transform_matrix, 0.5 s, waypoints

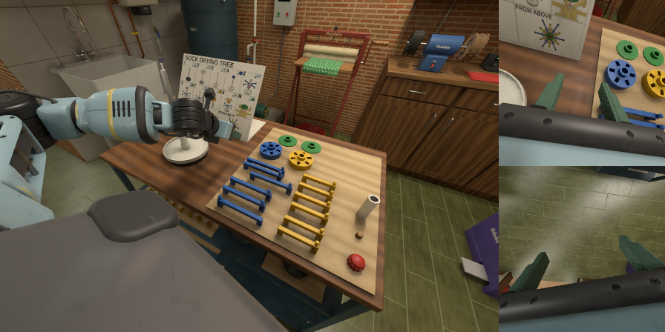R 367 -404 1082, 1 0 -100, 86 51 1, 110. L 554 434 942, 75 14 -64, 19 -98 1, 55. Base. Head 39 44. Camera 188 52 1286, 56 46 -69, 63 -78 0
right matrix: -0.506 0.862 0.008 0.367 0.862 0.506 0.005 -0.404 0.000 0.010 -1.000 1.082; gripper: 0.110
left matrix: 0.629 0.191 0.754 0.554 0.133 -0.981 0.138 0.434 0.766 0.013 -0.643 0.942; gripper: 0.055
base: 0.000 0.000 0.000
head: 0.682 0.760

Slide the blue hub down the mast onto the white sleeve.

right matrix: -0.506 0.863 0.008 0.366 0.863 0.506 0.006 -0.404 0.001 0.010 -1.000 1.082
left matrix: 0.631 0.165 0.758 0.672 0.111 -0.986 0.123 0.335 0.768 0.007 -0.641 0.915
head: 0.680 0.760
